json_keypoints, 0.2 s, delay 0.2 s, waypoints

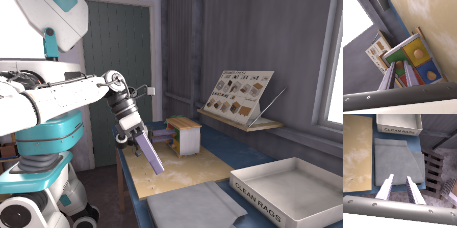R 451 -362 182, 45 -14 -88, 1 -99 15, 40. L 566 91 118, 98 20 0, -8 41 -91, 26. Base. Camera 411 -871 448, 15 96 -22, 99 -16 0
{"right": {"points": [396.8, -345.8, 288.3, 450.9, -332.3, 177.8, 451.3, -391.8, 187.1]}, "left": {"points": [448.3, 66.3, 117.6, 563.9, 100.0, 96.9, 567.7, 81.2, 138.9]}, "base": [0.0, 0.0, 0.000]}

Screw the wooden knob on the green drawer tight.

{"right": {"points": [396.5, -346.1, 288.6, 450.8, -332.4, 178.3, 450.9, -392.0, 187.5]}, "left": {"points": [448.5, 65.9, 117.9, 564.4, 97.5, 92.3, 567.6, 83.0, 142.7]}, "base": [0.0, 0.1, 0.000]}
